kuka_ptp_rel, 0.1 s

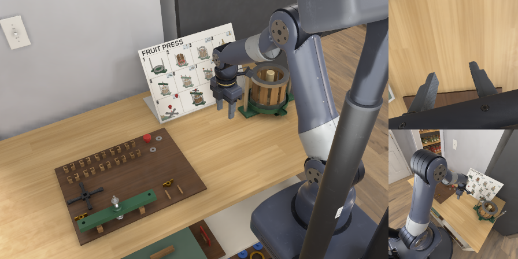R joints -4 37 87 -1 56 -95, 518 30 175, 1 -1 -100, -99 -16 -1, 50. Torso joints 546. Base. Camera -342 578 1041, 66 -32 -68, -48 -88 -4

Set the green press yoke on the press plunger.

PTP_REL {A1 -3.55, A2 -0.10, A3 0.40, A4 -0.03, A5 -0.36, A6 4.38}
